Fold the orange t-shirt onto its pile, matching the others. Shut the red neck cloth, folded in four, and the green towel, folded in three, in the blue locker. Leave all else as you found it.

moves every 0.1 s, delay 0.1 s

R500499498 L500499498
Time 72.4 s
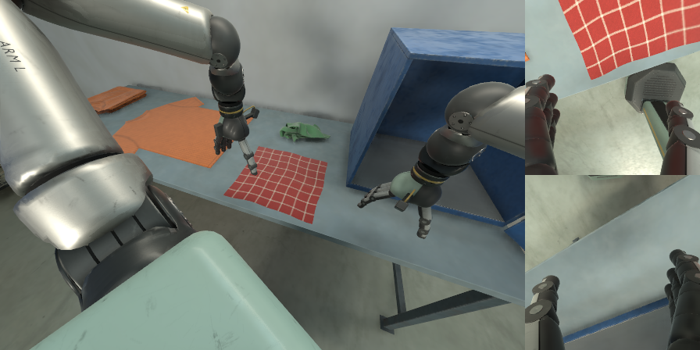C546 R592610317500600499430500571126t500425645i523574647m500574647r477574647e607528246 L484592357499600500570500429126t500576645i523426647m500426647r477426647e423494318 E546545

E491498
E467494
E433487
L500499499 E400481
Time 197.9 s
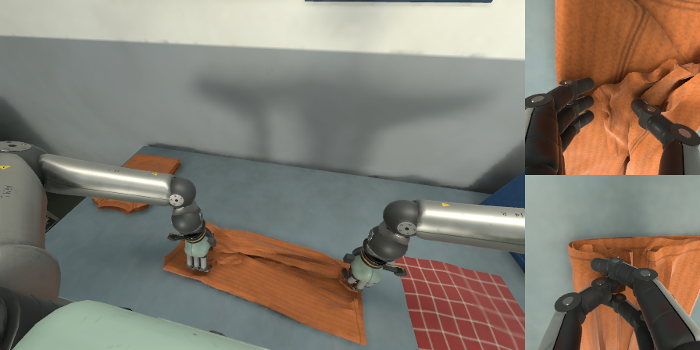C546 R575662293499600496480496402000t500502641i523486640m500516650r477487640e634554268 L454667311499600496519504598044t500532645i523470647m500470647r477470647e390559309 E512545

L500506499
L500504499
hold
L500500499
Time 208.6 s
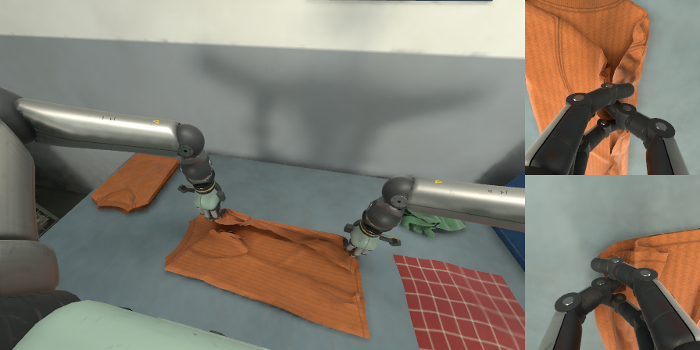C546 R583661317502600509472509404000t500503641i523486640m500516650r477488640e632552271 L461641336501600506528494596000t500501640i523514639m500487651r477511640e397536312 E512545

R499501495505500499500 L496513485503500499500
R499501495505500499500 L496513486503500499500e492514497
R499501495505500499500 L496514486503500500500e492519498
R499501496504500499500 L496515487503499500500
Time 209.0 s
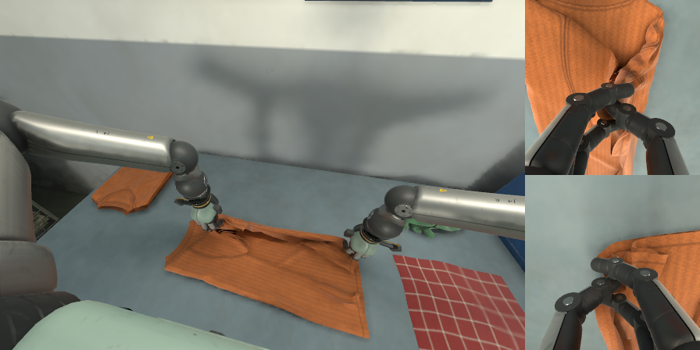C546 R582662316504599516472516405000t500503641i523486640m500516650r477488640e634553269 L460647330502599510528490595000t500501640i523514639m500487651r477511640e394543311 E512545

R499501496504500499500 L496516488503499499500
R499502496505500499500 L497516489503500499500
R499502496505500499500 L497515490
R500501496504500500500 L497514491502500500500
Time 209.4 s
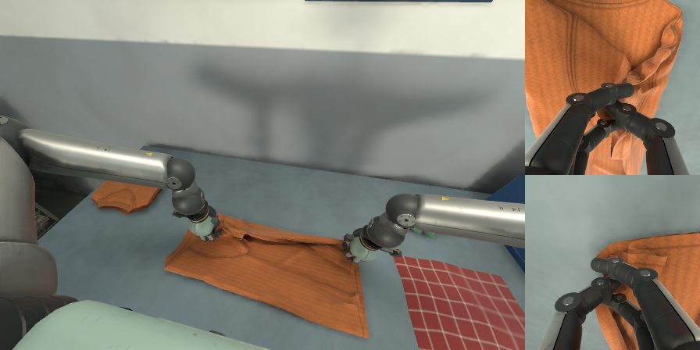C546 R582663314505597524473524407000t500503641i523486640m500516650r477488640e635555268 L458655325503599514528486595000t500501640i523514639m500487651r477511640e392548310 E512545

R500501497503500500500 L498511493e497511498
R500501498 L499508495502500500500e497512497
R500500498e499501501 L499505497e497510498
R500499499501500500500
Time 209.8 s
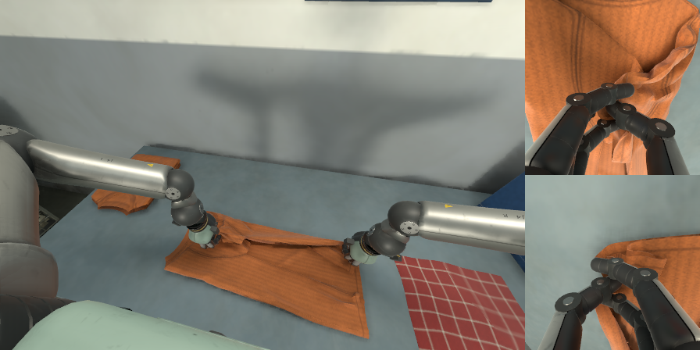C546 R582662314505596526473527408000t500503641i523486640m500516650r477488640e636554266 L458658323503599517528483595000t500501640i523514639m500487651r477511640e390551309 E512545

L500499499
hold
hold
hold
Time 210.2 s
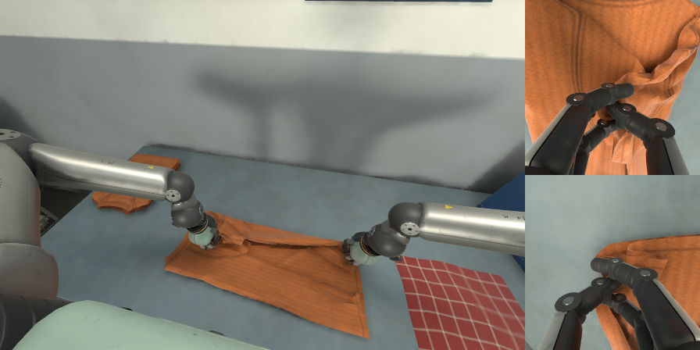C546 R582663314505596527473527408000t500503641i523486640m500516650r477488640e636555266 L458659323503599517528483595000t500501640i523514639m500487651r477511640e391553309 E512545

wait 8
R500499498501500499500 L500500499
R500500497502500499500 L499501498501500499500
R499501497503500499500 L499503497502500499500
R499501497505500499500 L499503496
